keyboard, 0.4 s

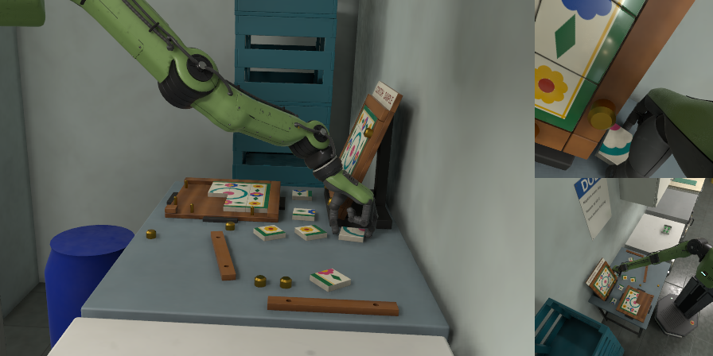R 198 427 1104, 0 100 1, 97 0 -23, 37, tips 15 11 124, 15 82 125, 6 44 74, -10 41 66. Base. Camera 1283, 1 27 96, 100 -3 0

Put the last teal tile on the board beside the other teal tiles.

> x20 thumb 0 12 -1 index 1 -14 -1 middle 0 0 -2 ring 0 0 -2
